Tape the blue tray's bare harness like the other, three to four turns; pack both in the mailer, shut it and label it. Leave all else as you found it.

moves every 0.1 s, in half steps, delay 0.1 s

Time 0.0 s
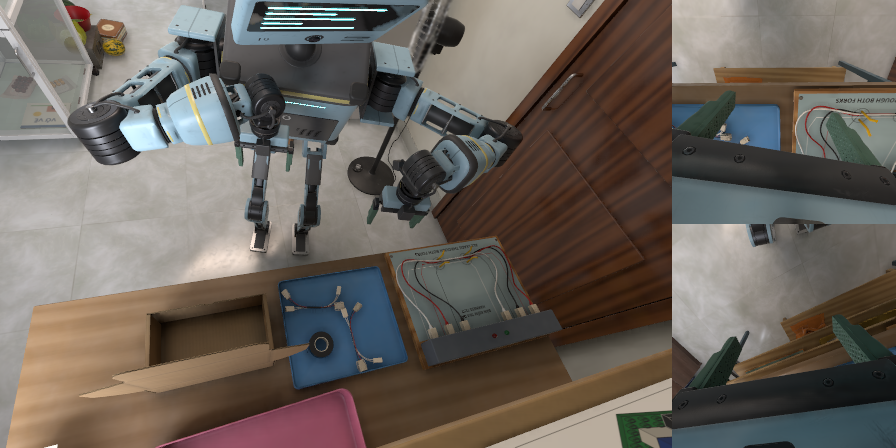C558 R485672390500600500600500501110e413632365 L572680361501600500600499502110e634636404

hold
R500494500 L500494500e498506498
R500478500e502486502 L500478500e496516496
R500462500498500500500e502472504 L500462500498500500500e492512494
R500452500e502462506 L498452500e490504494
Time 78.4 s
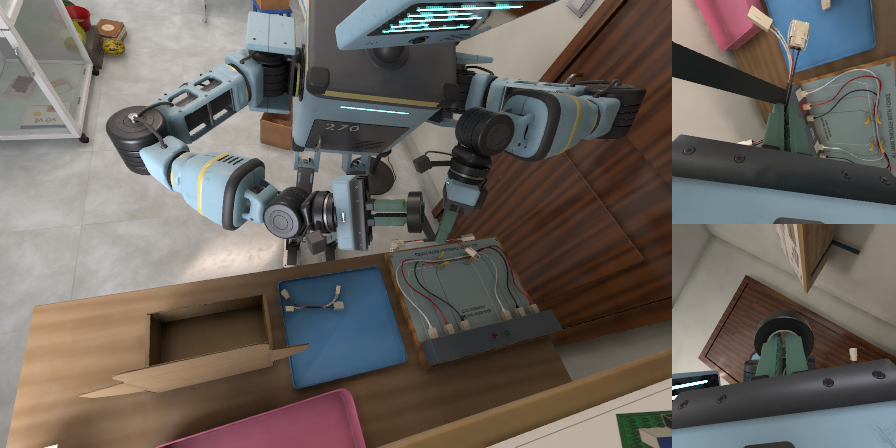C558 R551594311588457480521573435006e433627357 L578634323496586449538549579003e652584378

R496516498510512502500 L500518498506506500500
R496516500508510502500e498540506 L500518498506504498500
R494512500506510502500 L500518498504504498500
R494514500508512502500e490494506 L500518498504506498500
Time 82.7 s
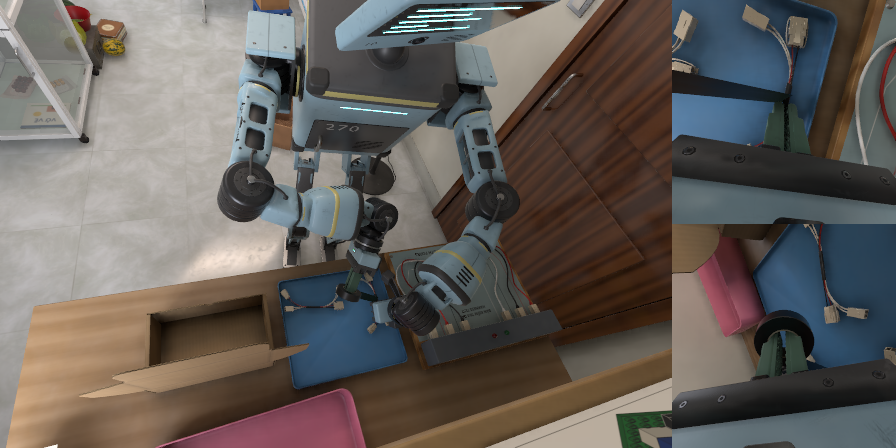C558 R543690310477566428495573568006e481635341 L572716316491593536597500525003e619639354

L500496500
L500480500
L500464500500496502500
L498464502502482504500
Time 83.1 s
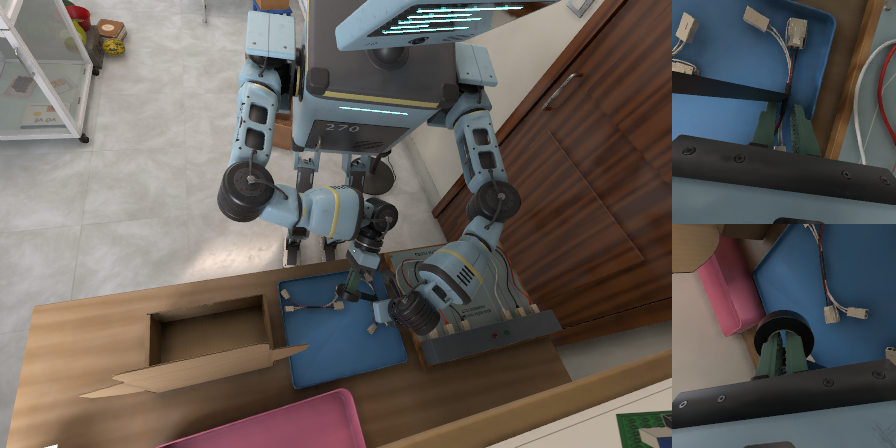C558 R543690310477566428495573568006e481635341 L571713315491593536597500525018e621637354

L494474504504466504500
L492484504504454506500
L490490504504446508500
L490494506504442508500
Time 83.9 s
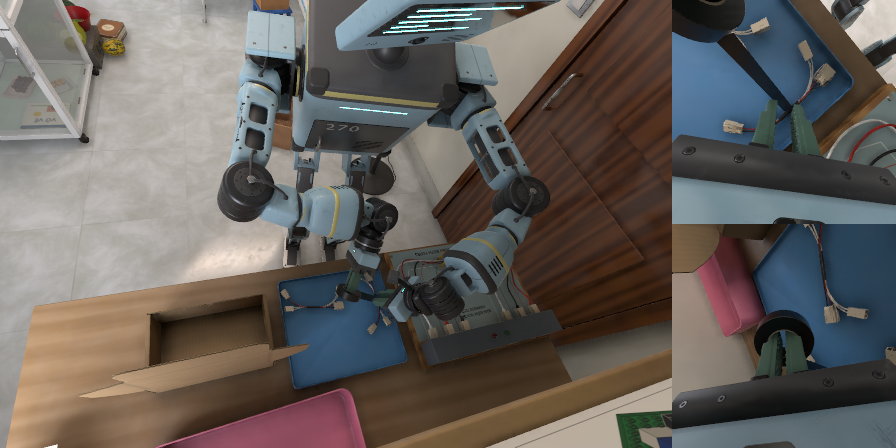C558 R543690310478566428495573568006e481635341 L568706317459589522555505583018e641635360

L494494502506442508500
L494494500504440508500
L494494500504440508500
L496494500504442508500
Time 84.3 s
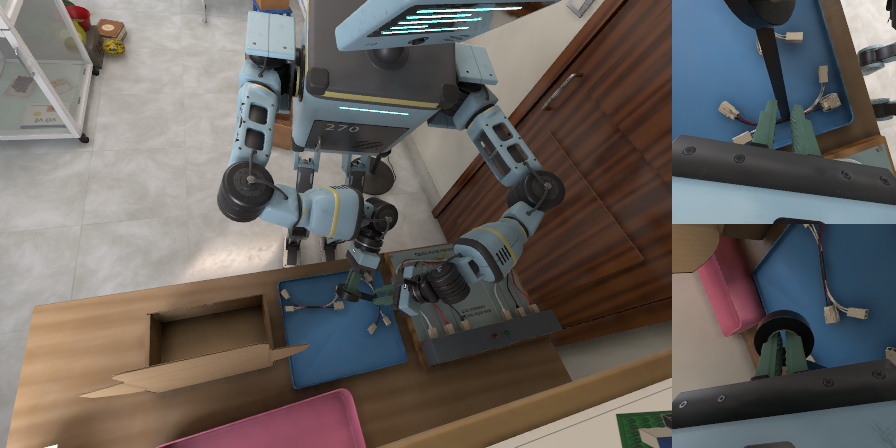C558 R543690310478566428495573568006e480635341 L566705317448585504514503599018e650633364

L498494500504446508500
L498496500504458506500
L498498500504470504500e504478502
hold
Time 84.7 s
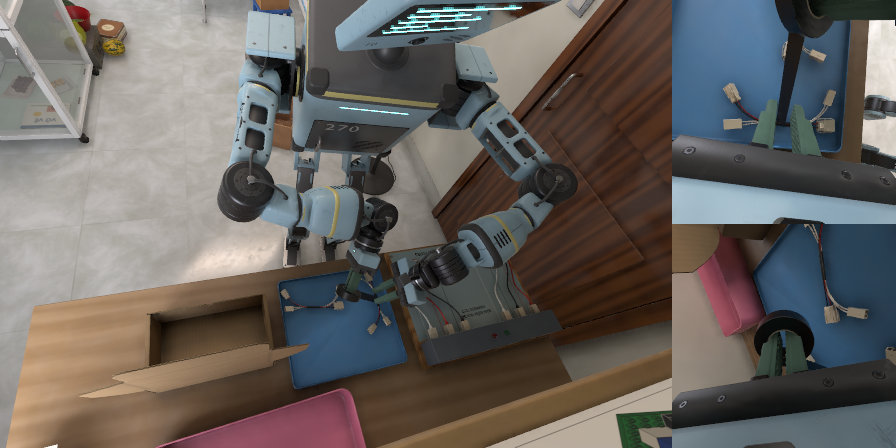C558 R543690310477566428495573568006e480635341 L566704317445583488479500598018e653629366

L500498500500496500500
hold
hold
hold
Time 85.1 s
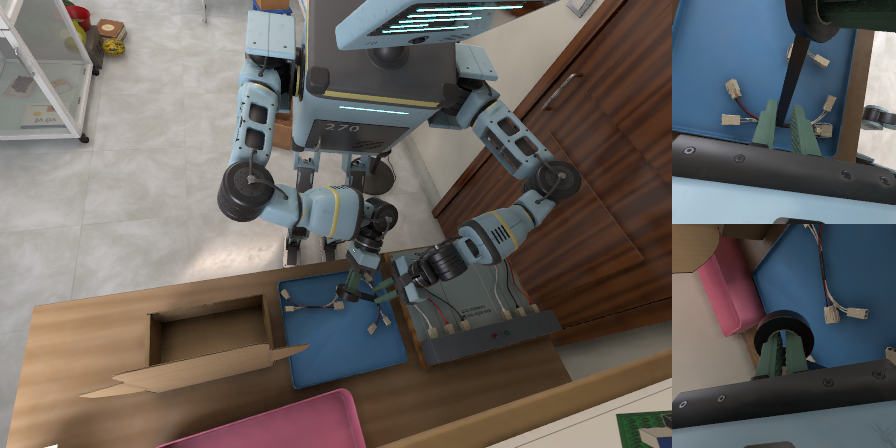C558 R543690310477566428495573568006e481635342 L566704317445583486475500597018e653628366

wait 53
L496514500
L494528500502502500500
L494536502
L498534500
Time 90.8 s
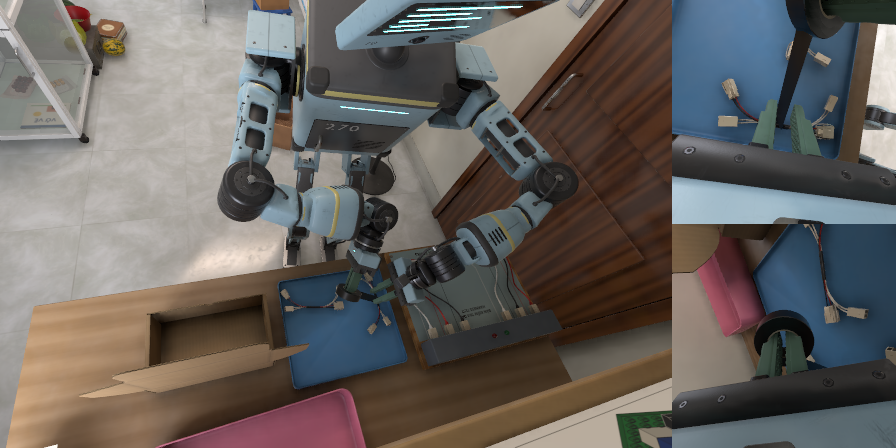C558 R543690310477566428495573568006e481635342 L565708317445583488476499597018e652631365

L500532500
R498498500 L500528500
R482484496500500502500
R464468493498500504500 L500504500
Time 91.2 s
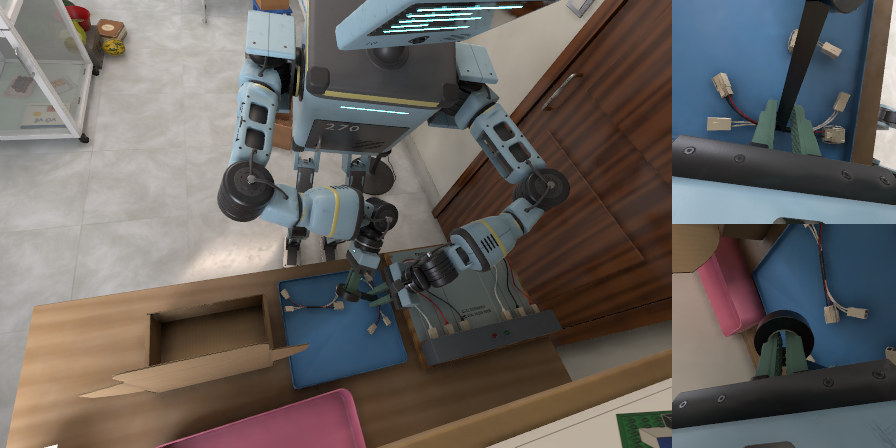C558 R542690310477566428495573569006e479634341 L565714318445583488476499597018e651635365

R448452489498500504500
R438444487498500504500
R434438484
R434438482
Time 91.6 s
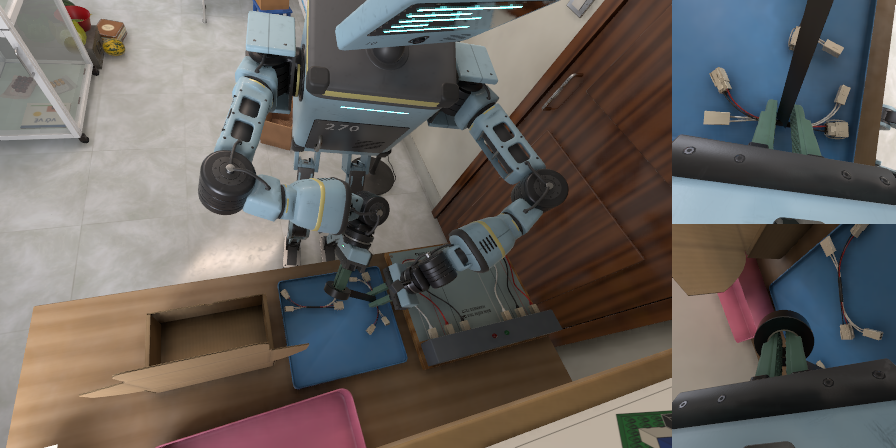C558 R531680308476565428493573568006e467627342 L564714317445582487476499597018e651634365

R432434480e432454518
R430432480 L506510504
R428428480
R427426478
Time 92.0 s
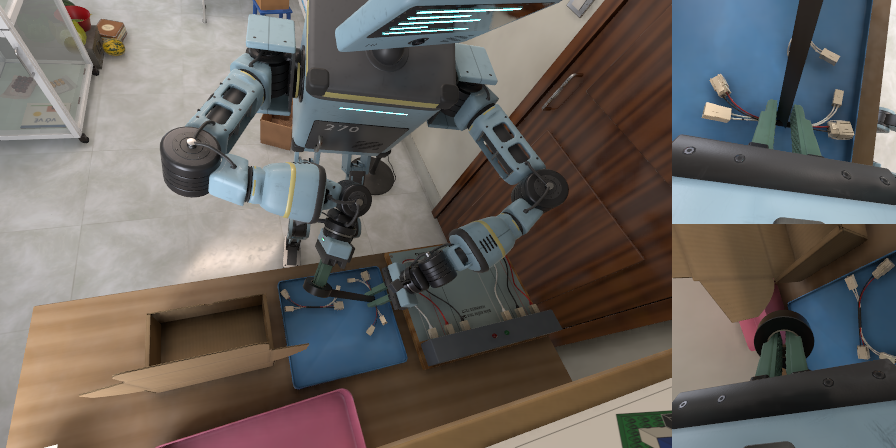C558 R518668304477566428491572569006e452619347 L563712317443581486476500597018e651634364

R437434477
R450446481 L520526508506500494500
R480478494
hold
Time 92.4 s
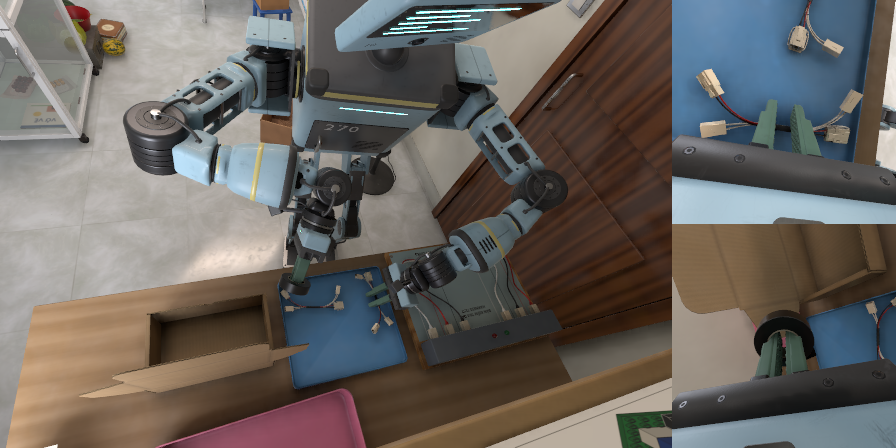C558 R506656301476565428493573568006e443615351 L565714317445582488476498597018e651635365

R500500498
hold
hold
hold
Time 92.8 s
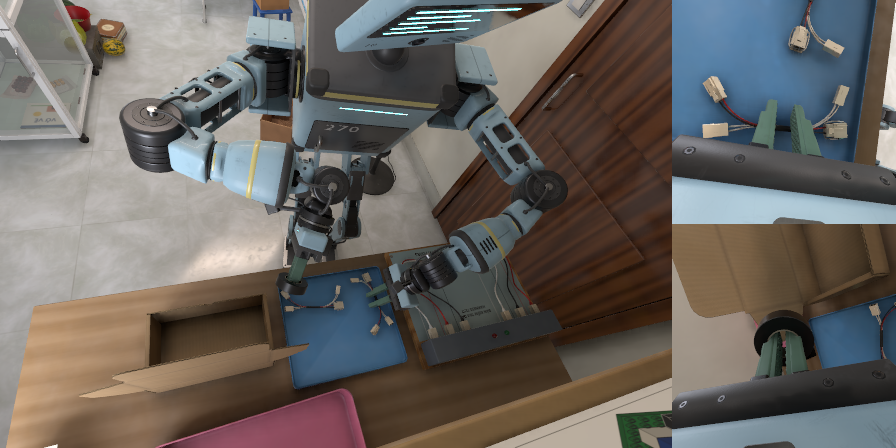C558 R506656301476565428493573568006e443615351 L565714317445583488476498597018e651635365

hold
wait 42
R502504500502500500500 L500496500
R512520496512498498500 L500480500
R528542489522494495500 L500458500498502500504
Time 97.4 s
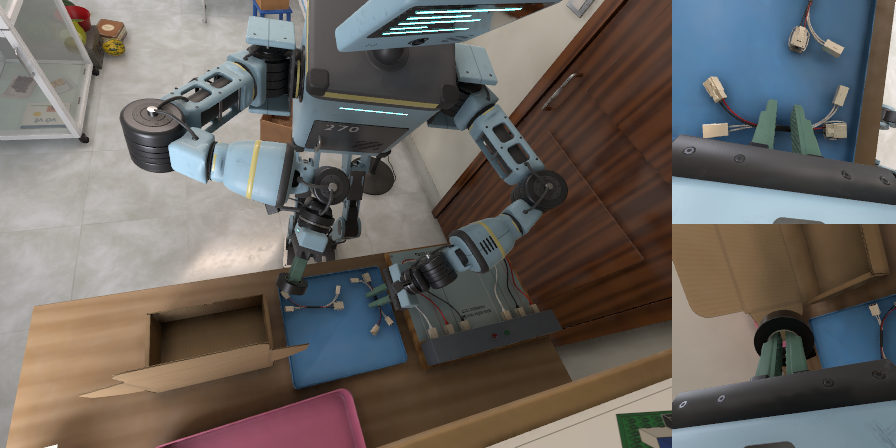C558 R506657301476566429493572569006e444615351 L565713318445583488476498597018e651634365

R546570481538490491500e532520481 L500432502496512496500e504456500
R559594475552488489500 L504416502496526490500
R569606472558486487500 L504416502492540484500
R571610474560484487500 L506434502490550480500
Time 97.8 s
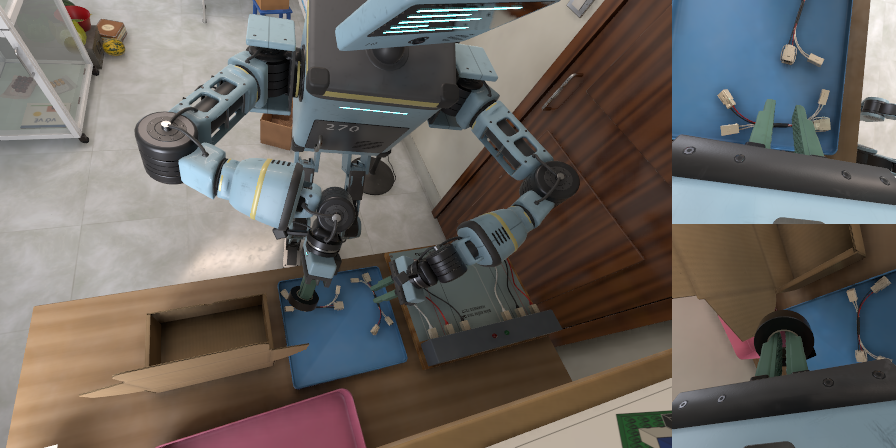C558 R517674296485586452491548587007e454623346 L565698318448585493489502599022e652625364

R564594479554486487500 L504452502490548480500
R556580481548488489500 L504464502492542482500
R548574483540490491500 L506472502492542484500
R536580487530492493500 L506478500490548480500
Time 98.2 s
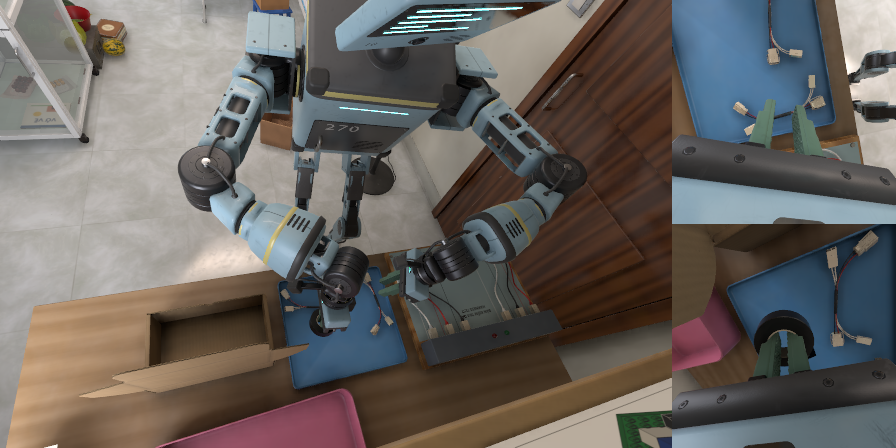C558 R530693292496599488485512598010e471634342 L566688318459591502524509597022e647619362

R522582491520494496500 L508486498487552478500e468476487
R510570496 L506496498487556478500e466480487
R504556500502500498500 L508508498487556478500
R500544500 L508520498487556476500
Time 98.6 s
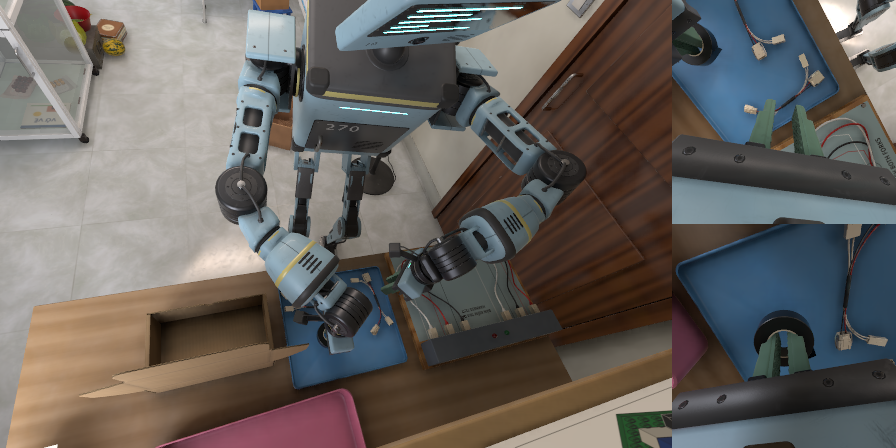C558 R535709290499600501481499598010e480642343 L568686318476597506562510578022e640616359

R498534498 L510530498487556476500
R500518500 L508538496487552478500
R500506500498500500495 L506540496490546482500
R500498500498500500495 L506534498492534486500
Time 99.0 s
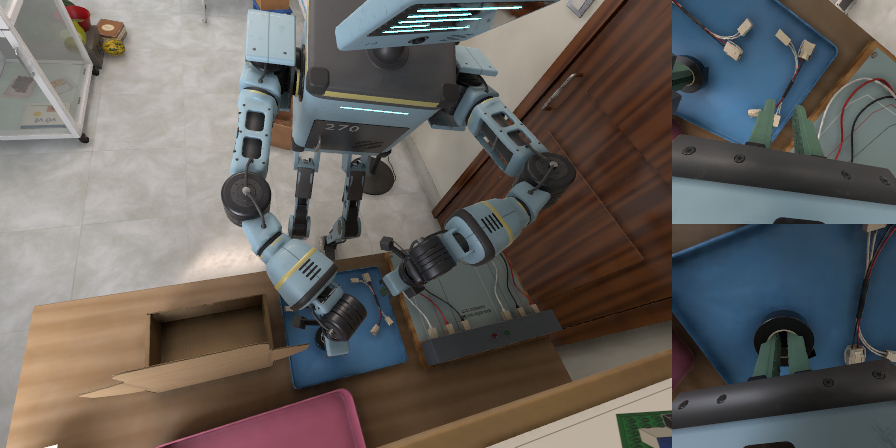C558 R534715290499600500482499598010e481645343 L570693317494600503588504547022e633617356

R500498500500500500495 L504524498494522492500e488500496
L502512498498512496500
hold
hold
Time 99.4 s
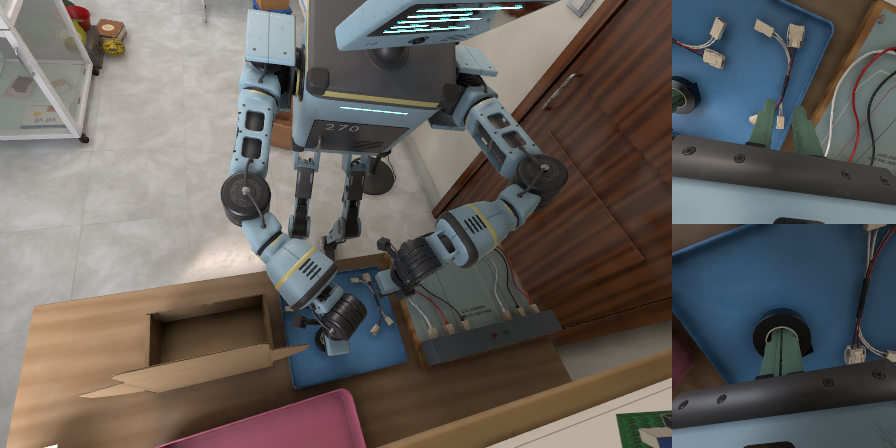C558 R534715290499600500482500598000e481645343 L570697317500600501594500533022e631617356

hold
hold
R500482500e496484496 L500520502
R500462500500500500522e492472494 L500538504
R498442500 L500552506500502500500
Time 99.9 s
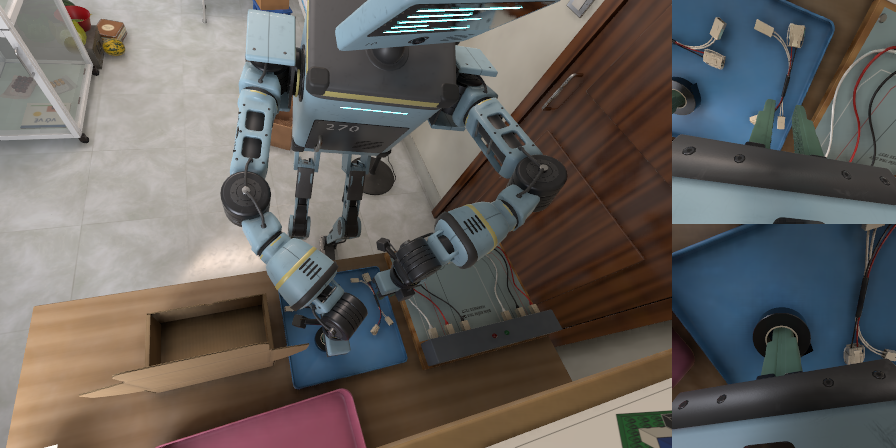C558 R535712290499600500482500598000e480642343 L570700317500600501594500533022e631619355

R502432506 L500554504
R511432530496500498500 L500550504498502500500
R515444560492500498500 L500542502
R494468578496508498500 L500536500
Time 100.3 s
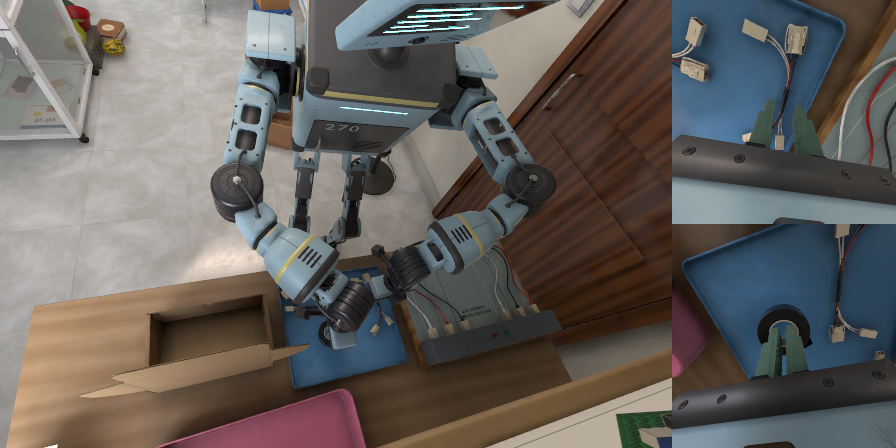C558 R536699295500600498482502598007e473635342 L570711318500600500595500532022e630625355

R470494583504514500500e432494512 L500530500
R463508563508514502500 L500518500
R471508541506512502500 L500506500500500500478
R484504520
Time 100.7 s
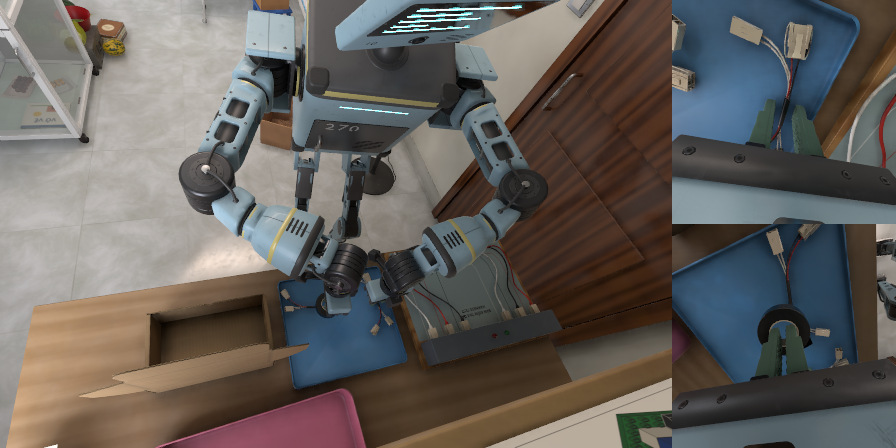C558 R530697310500600499491501600007e461635344 L570716318500600500595500532014e629628355

L500500500
R500502500502500500500
hold
hold
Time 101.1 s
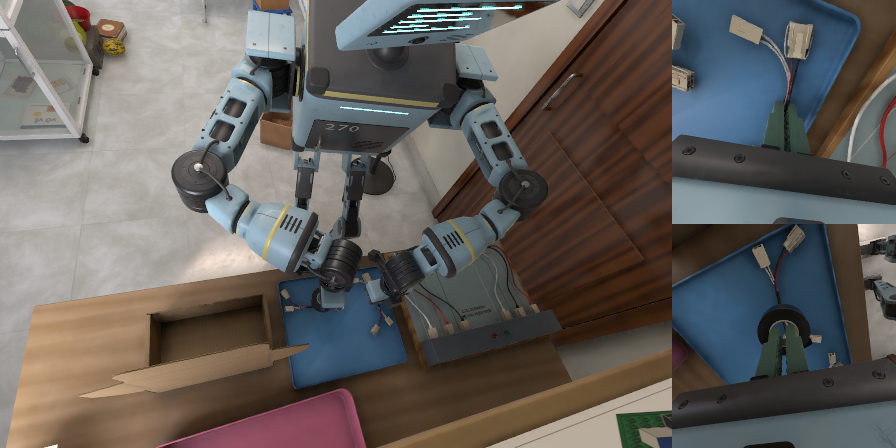C558 R529697311499600500492500600007e460635344 L570716318500600500595500532003e629628355

hold
hold
L500496500
L500478500
L500454500
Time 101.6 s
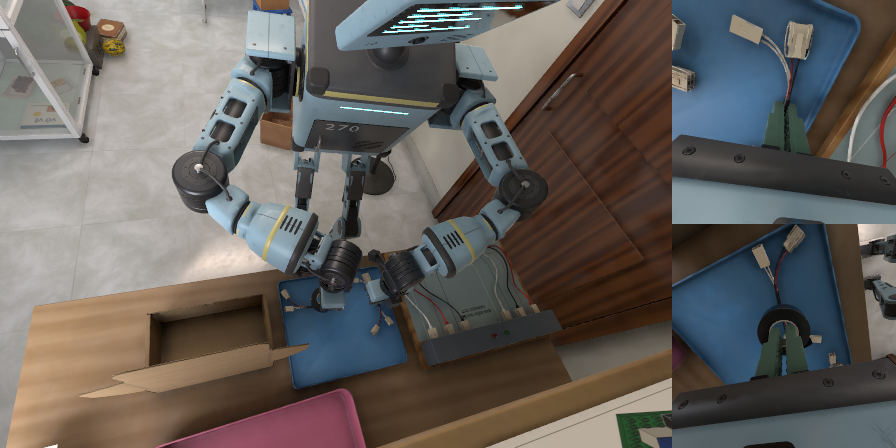C558 R529698311499600500492500600007e460635344 L570716318500600500595500532003e629627355

L500424502500494500500
L502406506500484500500e518442508
L504410512500464500500e518442510
L504426518500446500500e518450512
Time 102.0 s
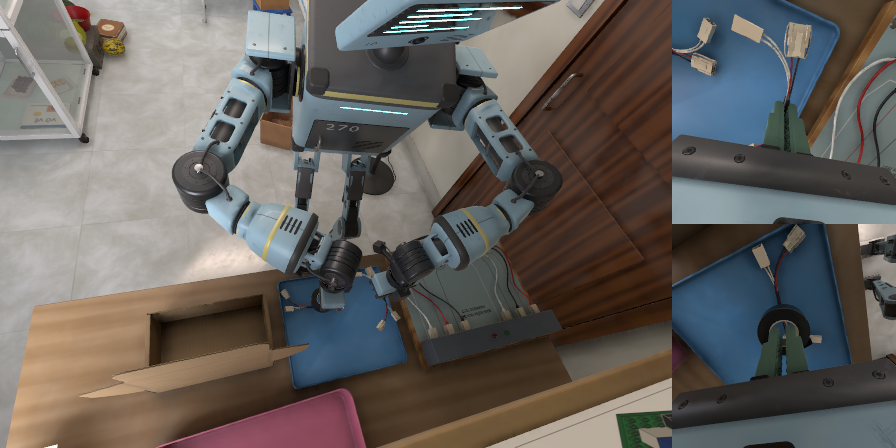C558 R529698311499600500492500600007e460635344 L570699319500600499592501540003e633616356

L504432518500436500500e516456512
L504432518500434502500e516454514
L504432520502434502500e514454514
L504432520502436500500e510454516
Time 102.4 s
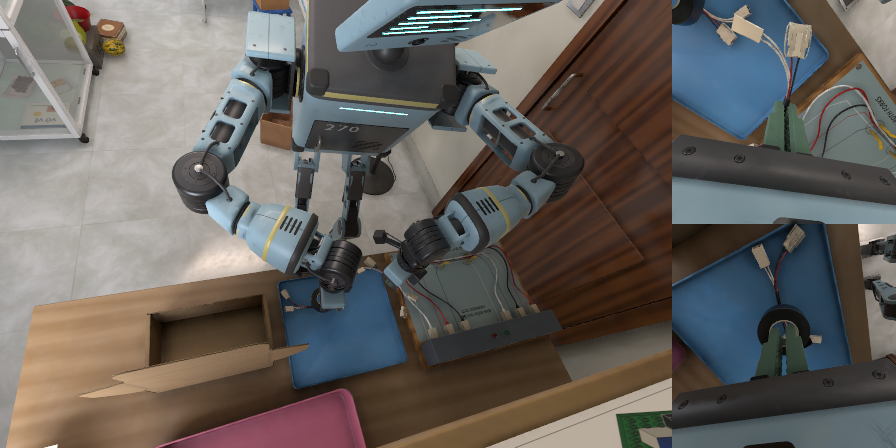C558 R529698311499600500492500600007e460635344 L571684323499600499563501577003e637606359

L504432520500436500500e510452518
L506436518500436500500
L506436518500438500500
L504442516500444500500
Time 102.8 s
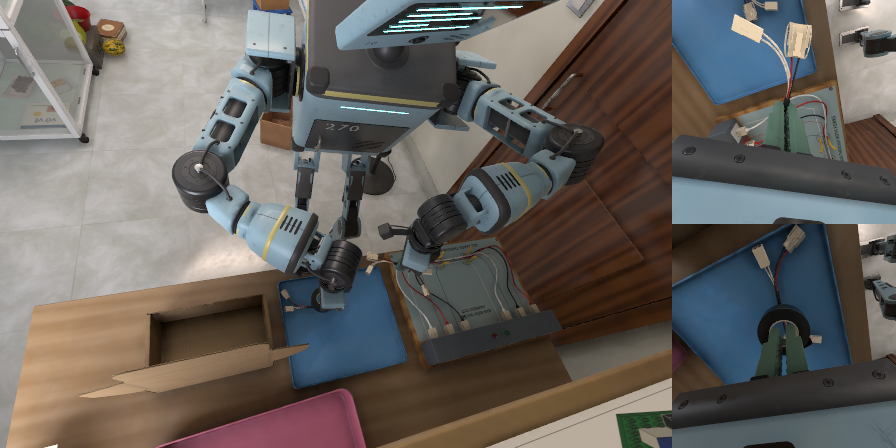C558 R529698311499600500492500600007e460635344 L573667327499600500515500599003e639596363

L502456512500458500500
L502470508502472500500
L500486504502486500500
hold
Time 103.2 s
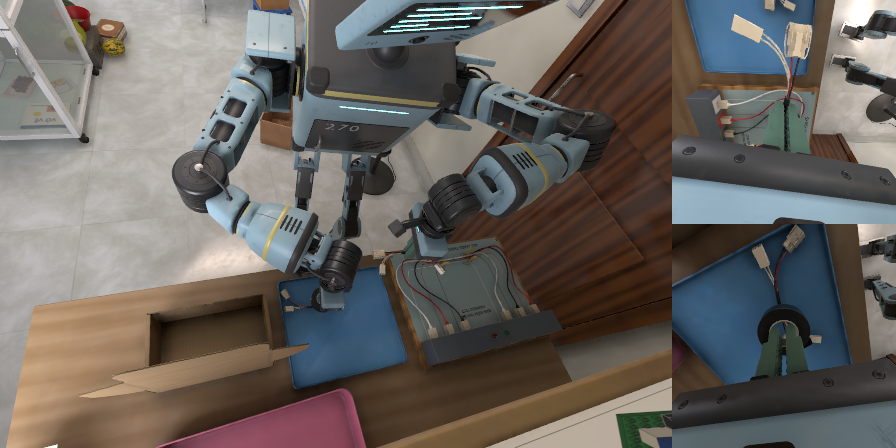C558 R529697311499600500492500600007e460635344 L573660329499600500492500600003e639592365

L500500500
hold
hold
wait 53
R504506484
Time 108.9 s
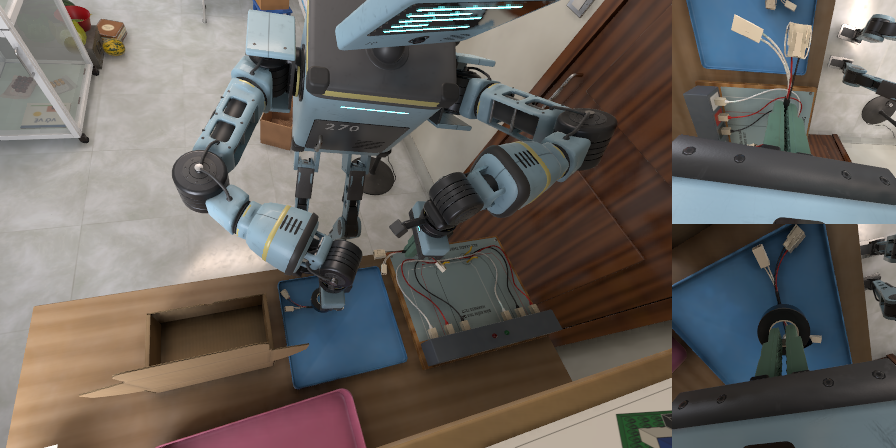C558 R529697311499600500492500600007e460635344 L573660329500600501492499600003e639592365

R509512466
R513520452
R515522442
R515524438
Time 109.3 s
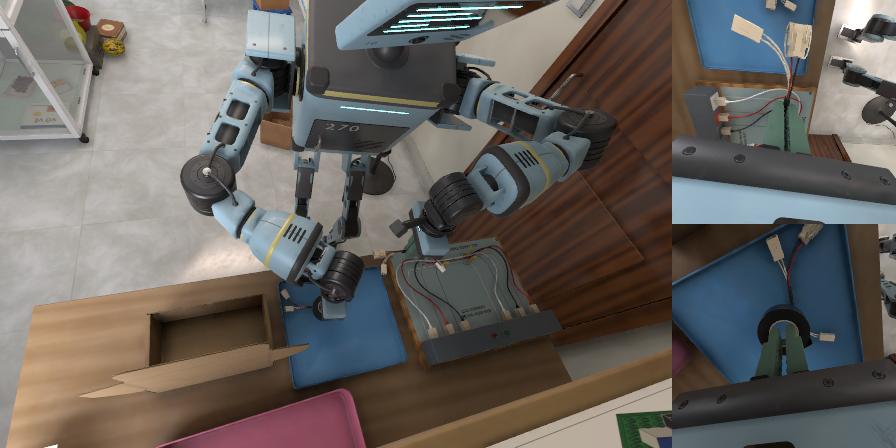C558 R531701303499600500492500600007e468637343 L573660329500600501492499600003e639592365

R513522442
R511522456
R507522470
R504524482
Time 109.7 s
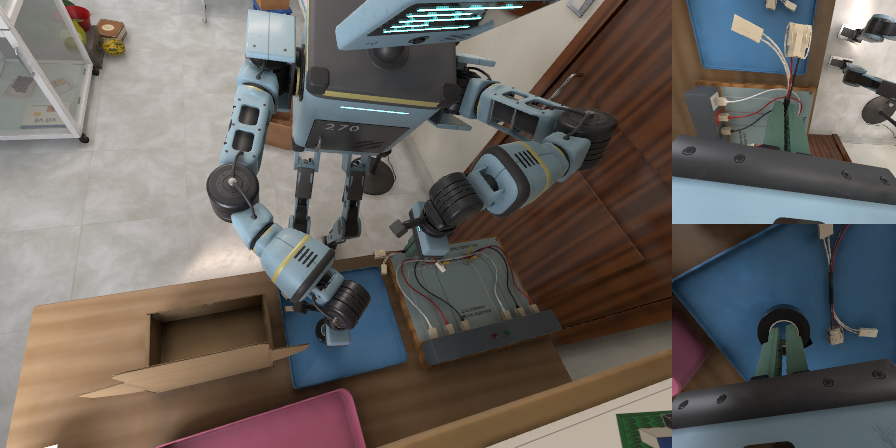C558 R534706292499600501492499600007e478640342 L573660329500600501492499600003e639592365

R502526492
R500526498
R500522500
R500512498
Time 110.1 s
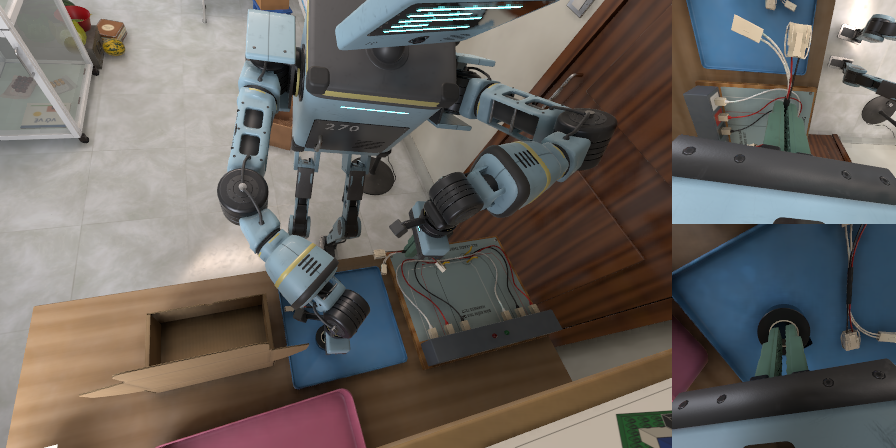C558 R534711291499600500492500600007e480642343 L573660329500600501492499600003e639592365

R500510500500500500495
hold
hold
hold
